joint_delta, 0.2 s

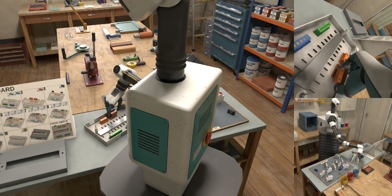R joints 34 31 58 63 -89 -99, 517 -402 35, 20 -4 -98, 17 99 0, 33, tips 15 13 125, 15 80 125, 7 43 74, -10 40 66, -21 39 60. Torso joints 454. Base. Camera -219 434 812, 45 -72 -53, -85 -52 -1

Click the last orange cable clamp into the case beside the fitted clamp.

R502498490498504493499t500500500m500500500r500500500l500500500 B500500500
